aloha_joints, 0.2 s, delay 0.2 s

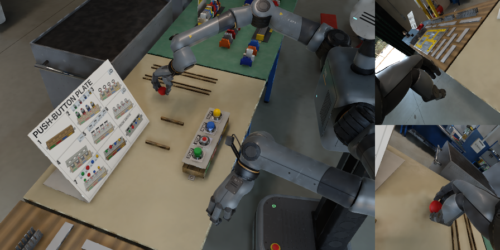R joints 97 46 -104 63 -104 58 -105, 730 -180 54, 3 -1 -100, 87 -49 3, 32, tips 17 22 123, 26 71 125, 6 71 124, -13 42 57. L joints 120 122 -114 124 -114 84 -101, 435 427 147, 0 0 -100, -57 -82 0, 40, tips 17 -19 123, 26 -75 125, 6 -76 124, -13 -41 66. Torso joints 616. Base. Camera 455 949 991, 10 -70 -71, -99 -14 0
[2.093, 2.131, -1.995, 2.169, -1.984, 1.463, -1.770, 0.42, 0.017, -0.019, 0.123, 0.026, -0.075, 0.125, 0.006, -0.076, 0.124, -0.013, -0.041, 0.066, 1.699, 0.808, -1.821, 1.105, -1.808, 1.019, -1.825, 0.33, 0.017, 0.022, 0.123, 0.026, 0.071, 0.125, 0.006, 0.071, 0.124, -0.013, 0.042, 0.057, 0.616, 0.000, 0.000, 0.000]

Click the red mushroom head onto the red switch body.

[2.094, 2.131, -1.994, 2.168, -1.984, 1.464, -1.770, 0.42, 0.017, -0.019, 0.123, 0.026, -0.075, 0.125, 0.006, -0.075, 0.124, -0.013, -0.041, 0.066, 1.806, 0.744, -1.816, 1.277, -1.808, 1.049, -1.764, 0.18, 0.021, 0.059, 0.109, 0.024, 0.051, 0.119, 0.006, 0.051, 0.116, -0.013, 0.042, 0.057, 0.616, 0.000, 0.000, 0.001]
